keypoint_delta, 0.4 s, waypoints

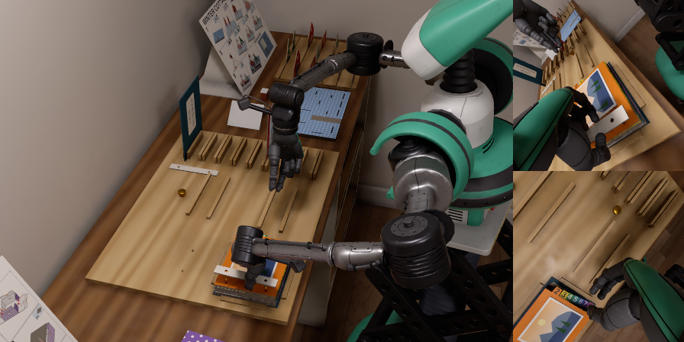R 46 972 1250, -16 71 -68, 20 70 68, 15, tips 15 32 124, 24 62 126, 6 62 125, -10 40 66, -21 39 60. L -4 1044 1011, -16 99 4, -25 0 -97, 8, tips 17 -30 107, 18 -62 108, 6 -44 66, -10 -42 59, -22 -41 53. Base. Camera 1923, 0 60 80, 100 0 0

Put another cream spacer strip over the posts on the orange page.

R500500500501503503499497497t500500500i500500500m500500500r500500500l500501499 L499506501504500508499499492t500497498i501505498m500500500r500500500l500500500 B500500500
